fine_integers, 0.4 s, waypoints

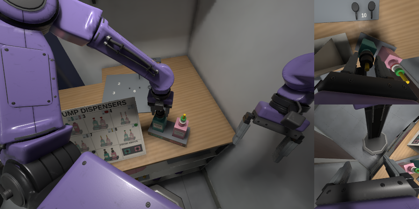R 362 -146 312, -48 0 -88, 0 100 0, 94. L 423 180 174, 0 0 -100, 32 -95 0, 49. Base. Head 28 54. Camera 115 34 700, 52 27 -81, 46 -89 0
36187,-14592,31161,7,-26431,10,9400,42290,17957,17441,30953,5166,-25,4891,0,0,0,4822,9418

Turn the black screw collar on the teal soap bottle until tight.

36183,-14592,31166,5,-26436,2,9400,42293,17973,17483,23975,20237,6,4891,-10,-8,1,4816,9411
